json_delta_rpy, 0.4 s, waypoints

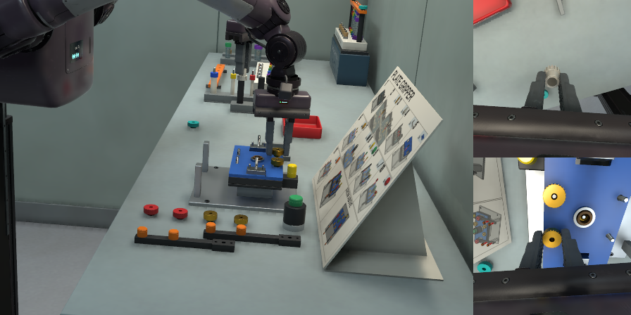R 565 -16 85, 0 1 -100, -98 -22 0, 24. L 442 305 183, 0 0 -100, -35 -94 0, 17. Base. Camera 652 -1411 525, -12 94 -32, 99 14 6

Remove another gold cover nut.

{"right": {"position": {"x": -0.9, "y": -0.5, "z": 5.3}, "rotation": {"roll": -0.4, "pitch": 0.0, "yaw": 32.5}, "grip": 0.00}, "left": {"position": {"x": -0.6, "y": -0.2, "z": 0.2}, "grip": 0.00}, "base": {"forward": 0.0, "left": -0.1, "turn_left": 0.0}}
